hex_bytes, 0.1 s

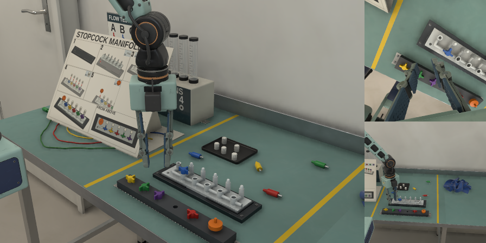R -61 439 816, 0 100 0, 100 0 3, 32. Base. Camera 520, 0 40 92, 100 1 0

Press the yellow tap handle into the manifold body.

7E3730820800800800C3C800800800
